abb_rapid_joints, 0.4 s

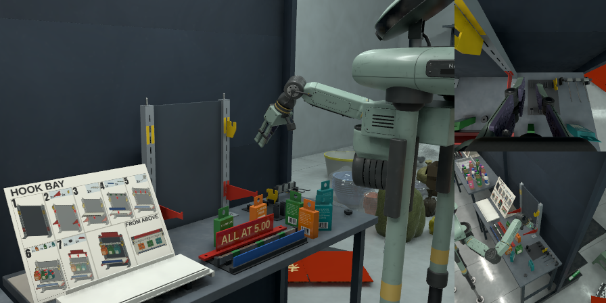R joints 77 99 -70 105 -93 76 -148, 790 -185 292, 58 0 -82, -1 -100 -1, 20. Torso joints 616. Base. Camera -328 1067 575, 71 -68 -19, -69 -72 0
MoveAbsJ [76.9,99.5,-70.0,104.7,-93.2,76.1,-148.2], vmax, fine, tool0;
g_MoveTo 20.0;
Set_torso [615.7];
Set_base [0.0,0.0,0.0];

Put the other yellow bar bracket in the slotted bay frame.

MoveAbsJ [80.0,91.6,-77.3,103.2,-99.8,69.7,-154.4], vmax, fine, tool0;
Set_base [0.0,-0.1,0.0];
